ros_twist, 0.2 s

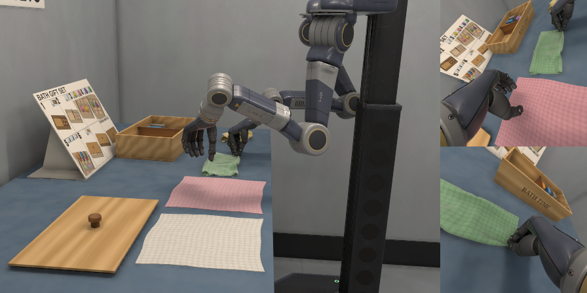R 349 -81 18, 3 4 -100, 97 -25 1, 0, tips 14 41 125, 21 49 125, 4 51 125, -12 47 121, -27 49 109. L 424 273 108, -6 -5 -100, -65 76 0, 44, tips 15 -18 125, 21 -76 125, 4 -76 126, -12 -77 122, -27 -79 109. Base. Camera 262 1563 475, 9 -96 -26, -100 -10 2

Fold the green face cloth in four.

right_twist: {linear: {x: -0.007, y: -0.001, z: 0.002}, angular: {x: 0.00, y: 0.00, z: 0.00}}
right_gripper: {position: 0.000}
right_thumb: {thumb_x: 0.000, thumb_y: 0.000, thumb_z: 0.000}
right_index: {index_x: 0.000, index_y: 0.000, index_z: 0.000}
right_middle: {middle_x: 0.000, middle_y: 0.000, middle_z: 0.000}
right_ring: {ring_x: 0.000, ring_y: 0.000, ring_z: 0.000}
right_little: {little_x: 0.000, little_y: 0.000, little_z: 0.000}
left_twist: {linear: {x: 0.000, y: 0.000, z: 0.000}, angular: {x: 0.00, y: 0.00, z: 0.00}}
left_gripper: {position: 0.044}
left_thumb: {thumb_x: 0.000, thumb_y: 0.000, thumb_z: 0.000}
left_index: {index_x: 0.000, index_y: 0.000, index_z: 0.000}
left_middle: {middle_x: 0.000, middle_y: 0.000, middle_z: 0.000}
left_ring: {ring_x: 0.000, ring_y: 0.000, ring_z: 0.000}
left_little: {little_x: 0.000, little_y: 0.000, little_z: 0.000}
cmd_vel: {linear: {x: 0.000, y: 0.000}, angular: {z: 0.00}}
